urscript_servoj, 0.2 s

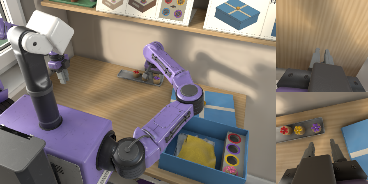R joints 103 29 80 76 -68 -89 74, 663 -143 87, 37 0 -93, 0 -100 0, 48. L joints 168 23 7 116 -5 -65 -57, 439 257 112, 1 -9 -100, -100 0 -1, 16. Torso joints 567. Base. Camera -329 -423 841, 72 28 -64, 37 -93 1
servoj([1.8037, 0.5052, 1.3909, 1.3194, -1.1803, -1.5473, 1.2858]) # right
rq_move(124) # right
servoj([2.9404, 0.4004, 0.1154, 2.0329, -0.0920, -1.1337, -0.9900]) # left
rq_move(212) # left
set_torso([0.567])
set_base([0.000, 0.000, 0.0000])

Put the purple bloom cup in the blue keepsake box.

servoj([1.7640, 0.3932, 1.4058, 1.1225, -1.1849, -1.5227, 1.1947]) # right
servoj([2.9424, 0.4010, 0.1157, 2.0318, -0.0893, -1.1380, -0.9894]) # left
set_torso([0.566])
set_base([0.000, 0.000, -0.0005])
